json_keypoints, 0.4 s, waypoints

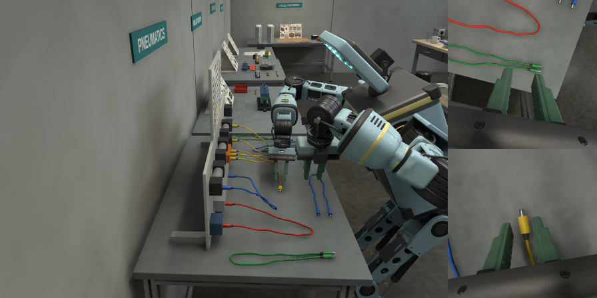R 455 20 54, 6 50 -86, 99 -10 1, 26. L 407 416 278, 2 -25 -97, -100 -5 -1, 26. Base. Camera 595 1331 761, 6 -91 -40, -100 -6 -2
{"right": {"points": [447.9, -40.5, 157.2, 431.9, 22.1, 53.6, 477.3, 17.5, 53.8]}, "left": {"points": [404.6, 446.0, 394.0, 384.3, 414.7, 277.7, 429.8, 417.1, 278.1]}, "base": [0.0, 0.0, 0.000]}

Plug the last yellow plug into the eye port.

{"right": {"points": [447.0, -39.6, 118.7, 431.9, 23.2, 15.0, 477.2, 17.9, 15.2]}, "left": {"points": [404.7, 446.1, 393.9, 384.4, 414.8, 277.6, 430.0, 417.2, 278.0]}}
